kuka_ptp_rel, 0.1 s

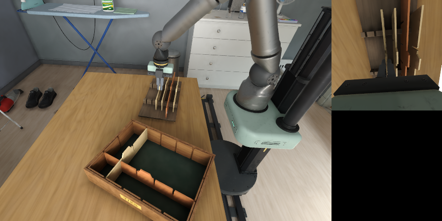R joints -16 24 -23 115 13 44 82, 488 -32 70, 0 0 -100, -99 13 0, 3. Torso joints 404. Camera 467 672 547, -1 -75 -67, -100 -2 5

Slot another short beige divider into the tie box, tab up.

PTP_REL {A1 -0.32, A2 -0.86, A3 -0.33, A4 -0.39, A5 -0.56, A6 1.18, A7 0.47}
GRIP(0.4)
